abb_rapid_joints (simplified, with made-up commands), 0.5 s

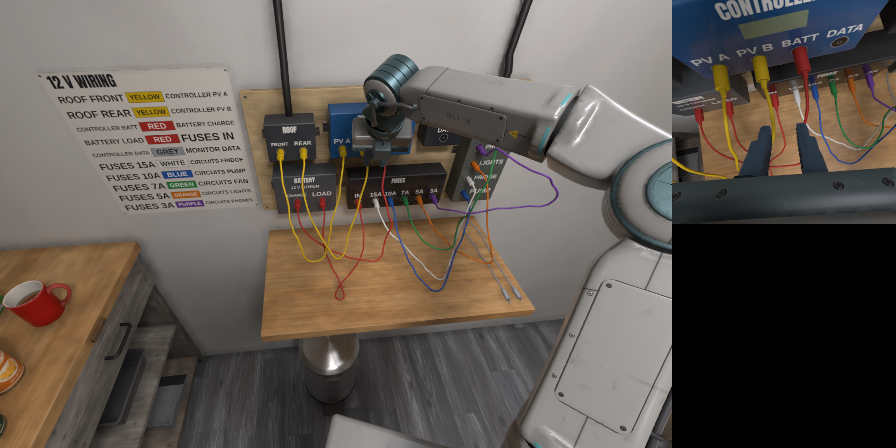R joints 27 39 84 90 120 -67 -130, 602 236 1215, 47 12 -88, 23 -97 -1, 25. Torso joints 560. Base. Head 15 43. Camera 3 171 1577, 71 18 -68, 25 -97 0
MoveAbsJ [26.9,39.1,84.1,89.5,119.8,-66.6,-130.2], v10, fine, tool0;
g_MoveTo 25.5;
Set_torso [559.7];
Set_base [0.0,0.0,0.0];
Set_head [14.5,43.0];

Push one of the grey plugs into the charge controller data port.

MoveAbsJ [34.6,29.7,81.8,103.5,125.8,-67.2,-103.1], v300, fine, tool0;
